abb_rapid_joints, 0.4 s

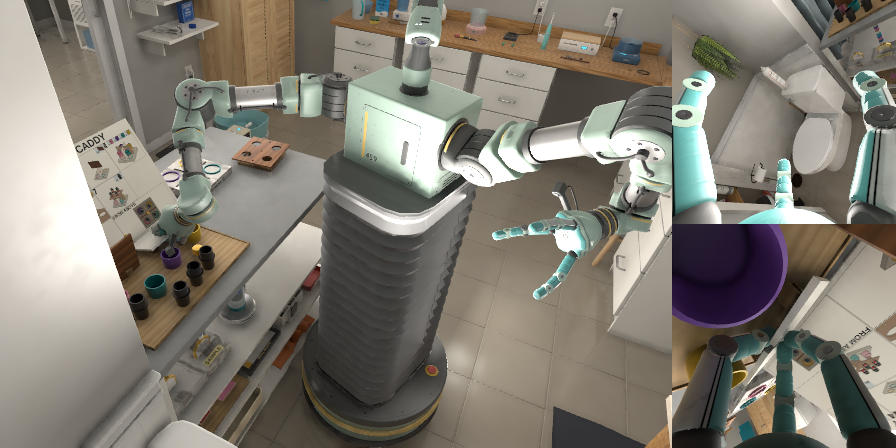R joints 91 45 -124 101 -160 113 -76, 493 -435 48, 10 -68 -72, 21 -70 69, 6, tips 0 -17 147, 6 5 148, -7 5 148. L joints 152 44 82 138 3 135 5, 198 397 320, 85 -48 -21, -53 -80 -29, 142, tips 0 82 147, 71 -41 147, -71 -41 147. Torso joints 389. Base. Camera 939 545 897, -60 -50 -63, -66 75 5
T_ROB_R: MoveAbsJ [91.4,44.7,-124.3,101.3,-160.2,113.5,-76.2], vmax, fine, tool0;
T_ROB_R: g_MoveTo 5.6;
T_ROB_R: Set_thumb [0.0,-16.6,146.9];
T_ROB_R: Set_index [5.9,5.0,148.0];
T_ROB_R: Set_middle [-6.5,4.5,147.8];
T_ROB_L: MoveAbsJ [152.5,43.6,81.6,137.9,2.9,134.6,4.6], vmax, fine, tool0;
T_ROB_L: g_MoveTo 142.1;
T_ROB_L: Set_thumb [0.0,82.0,146.6];
T_ROB_L: Set_index [71.1,-41.1,146.5];
T_ROB_L: Set_middle [-71.1,-41.0,146.5];
Set_torso [389.1];
Set_base [0.0,0.0,0.0];

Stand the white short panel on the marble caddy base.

T_ROB_R: MoveAbsJ [91.6,44.8,-124.3,101.3,-160.0,113.4,-76.4], vmax, fine, tool0;
T_ROB_R: g_MoveTo 27.4;
T_ROB_R: Set_thumb [0.0,9.4,130.9];
T_ROB_R: Set_index [-26.1,-15.0,118.0];
T_ROB_R: Set_middle [22.5,-13.5,119.8];
